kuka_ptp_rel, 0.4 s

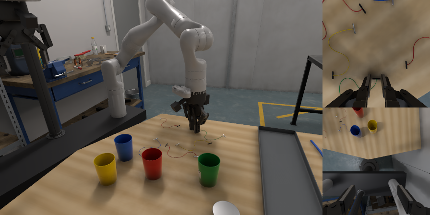R joints 30 -3 -5 88 0 94 145, 300 -160 1161, 0 0 -100, 0 -100 0, 85. L joints -6 49 -37 74 29 67 85, 613 212 875, 0 0 -100, -89 46 0, 22. Camera 887 -383 1241, -53 74 -40, 83 56 -5

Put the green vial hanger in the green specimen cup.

L: PTP_REL {A1 -0.06, A2 -0.12, A3 0.02, A4 0.36, A5 0.11, A6 -0.46, A7 -0.11}
L: GRIP(13.0)
